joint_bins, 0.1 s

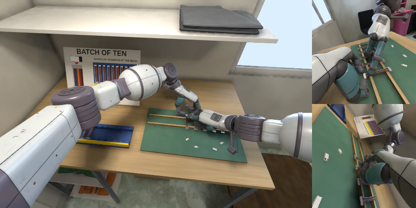R joints 93 68 -102 117 10 -22 41, 659 -237 18, 45 -4 -89, 56 79 25, 0, tips 44 96 117, 39 137 149, 7 50 81. L joints 92 7 -85 52 117 -71 -55, 720 -168 11, -36 -1 -93, 9 99 -5, 10, tips 24 -37 134, 26 -79 135, 9 -54 93. Torso joints 469. Base. Head 0 46. Camera 199 1 631, 70 0 -71, 0 -100 0

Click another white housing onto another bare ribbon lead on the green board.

128 128 128 128 128 128 128 0 128 128 128 128 128 128 128 128 128 128 128 128 129 128 128 128 21 128 128 128 128 128 128 128 128 128 128 128 128 128 128 128
